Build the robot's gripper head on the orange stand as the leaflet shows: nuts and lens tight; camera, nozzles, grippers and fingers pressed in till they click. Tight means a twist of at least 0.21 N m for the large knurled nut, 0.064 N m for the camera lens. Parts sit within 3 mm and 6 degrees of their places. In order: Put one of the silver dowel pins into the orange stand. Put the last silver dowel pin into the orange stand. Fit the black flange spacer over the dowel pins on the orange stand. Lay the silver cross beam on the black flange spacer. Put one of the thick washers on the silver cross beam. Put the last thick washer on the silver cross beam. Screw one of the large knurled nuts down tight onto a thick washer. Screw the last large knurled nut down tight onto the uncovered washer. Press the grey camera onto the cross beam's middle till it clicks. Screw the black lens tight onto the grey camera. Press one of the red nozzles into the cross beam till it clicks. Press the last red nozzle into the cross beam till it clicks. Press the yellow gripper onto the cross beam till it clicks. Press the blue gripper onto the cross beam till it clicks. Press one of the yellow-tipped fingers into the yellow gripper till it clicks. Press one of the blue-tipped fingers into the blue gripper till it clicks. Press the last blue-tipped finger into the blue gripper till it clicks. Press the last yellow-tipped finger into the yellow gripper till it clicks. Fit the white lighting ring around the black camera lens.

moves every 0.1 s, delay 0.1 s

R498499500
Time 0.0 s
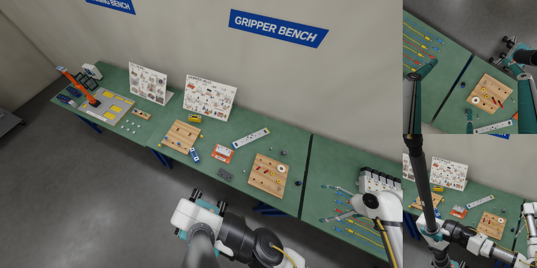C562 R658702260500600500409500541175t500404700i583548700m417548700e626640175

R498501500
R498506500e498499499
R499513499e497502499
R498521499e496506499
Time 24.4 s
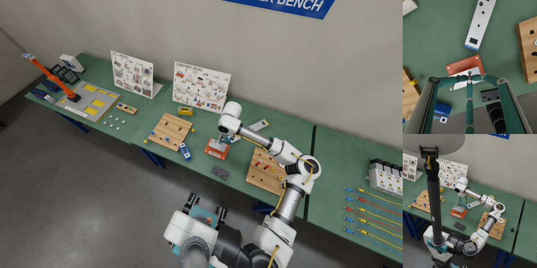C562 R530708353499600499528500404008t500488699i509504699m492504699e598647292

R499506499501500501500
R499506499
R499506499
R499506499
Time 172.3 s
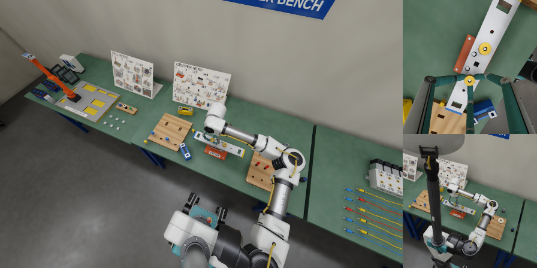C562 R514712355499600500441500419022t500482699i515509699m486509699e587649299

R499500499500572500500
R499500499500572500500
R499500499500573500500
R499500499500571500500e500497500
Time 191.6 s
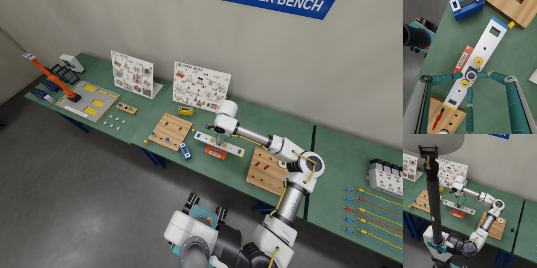C562 R527700350501600501539499592038t500474699i521513698m479512698e596639293

R564487474500478500500i502501501
R569494471499476500500e549506452
R570498470499476500500e546508449
R570500470499475500500e542510447
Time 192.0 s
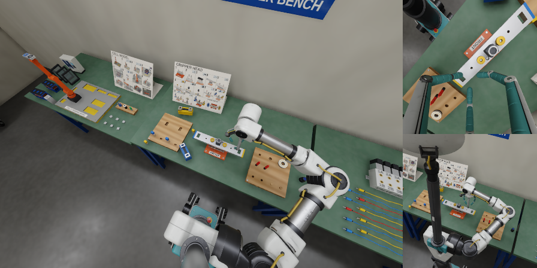C562 R550696341500600502513498599041t500473699i523513699m477513699e612639279

R570502470499475499500e538511445
R570503471499475499500e533511445
R569505471499476499500e529511444
R569507471499476499500e525511444
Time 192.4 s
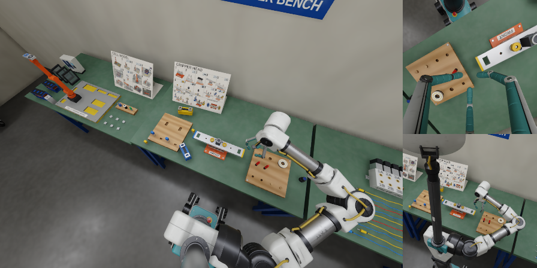C562 R572696332500600501486499599041t500473699i523513699m477513699e626643260

R569508471500475499500
R569509470500475499500
R570511470500475499500
R570512471499476499500
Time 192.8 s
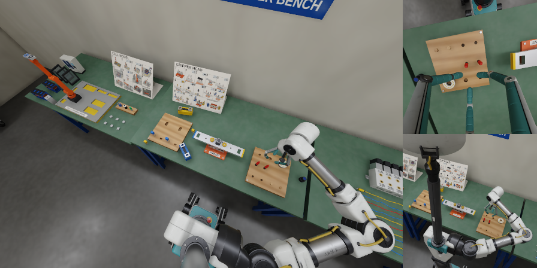C562 R600700321499600501453499588041t500473699i523513699m477513699e634647240

R569514471499476499500
R566516472499476499500
R564518473500476499500e503505460
R559519475500478499500
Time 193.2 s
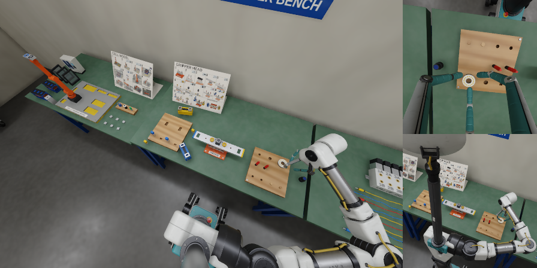C562 R625706311499600500429499571041t500473699i523513699m477513699e637651223

R553520477500480499500
R545520480500482499500
R538522483500484499500
R530522487500486499500
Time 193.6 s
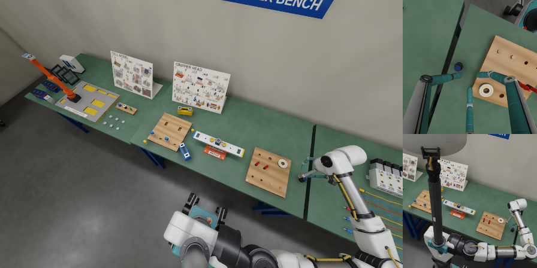C562 R644713303499600500414499551041t500473699i523513699m477513699e637652212

R522523490500489499500
R513520494500492499500
R507517496500494499500
R502510498
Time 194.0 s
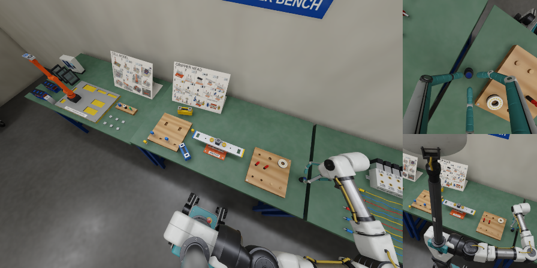C562 R652721299499600500408499539041t500473699i523513699m477513699e637654209

R500504499
hold
hold
R499501499500481500500
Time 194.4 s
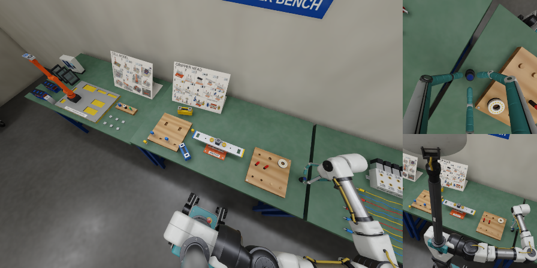C562 R653723299500600500407500537041t500473699i523513699m477513699e637654208

R499503499500462500500e500498500
R499504500500448500500
R498505500501448500500
R498511500501463500500
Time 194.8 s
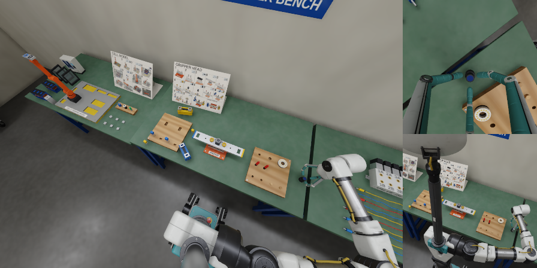C562 R653725299500600500400500493041t500473699i523513699m477513699e637654209

R498517499500481500500
R499518499
R498517500
R499514500
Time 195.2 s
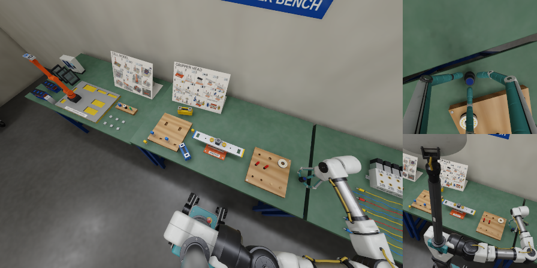C562 R653730299499600500405499469041t500473699i523513699m477513699e637656209

R498511499t500502500i498499500m502499500
R499506499t500504500i496498500m504498500
R498502499t500504500i496498500
Rt500504500i496498500m504498500
